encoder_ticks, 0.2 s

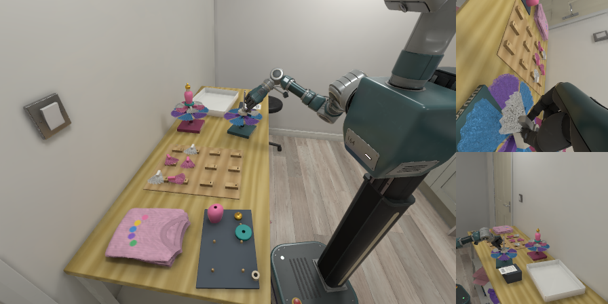R joints -36 43 69 96 95 -82 -101, 289 -592 145, 47 -30 -83, 59 81 4, 3, tips 14 34 124, 16 60 125, 7 44 66, -10 42 59, -21 41 53. Torso joints 705. Base. Camera 526 435 634, -10 -79 -60, -99 11 2
1638,2539,2829,3136,3130,1115,902,3,14,34,124,16,60,125,7,44,66,-10,42,59,-21,41,53,705,0,0,2048

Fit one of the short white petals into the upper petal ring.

1635,2546,2842,3145,3134,1106,917,5,15,32,124,16,61,124,7,44,65,-11,42,58,-21,41,53,705,0,0,2048
